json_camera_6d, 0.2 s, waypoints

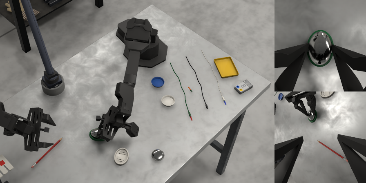R -313 155 1589, 48 27 84, -6 96 -27, 66. L -153 166 1780, -51 46 72, 20 -76 62, 44. Camera 2373, 2 -62 -78
{"right": {"position": [-0.313, 0.155, 1.589], "rotation": [0.878, -0.078, -0.473, -0.061, 0.961, -0.271], "gripper": 0.066}, "left": {"position": [-0.153, 0.166, 1.780], "rotation": [-0.837, -0.461, -0.296, 0.197, -0.758, 0.622], "gripper": 0.044}}

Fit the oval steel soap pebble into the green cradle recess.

{"right": {"position": [-0.313, 0.155, 1.589], "rotation": [0.878, -0.078, -0.473, -0.061, 0.961, -0.271], "gripper": 0.066}, "left": {"position": [-0.153, 0.169, 1.783], "rotation": [-0.837, -0.463, -0.293, 0.199, -0.755, 0.625], "gripper": 0.039}}
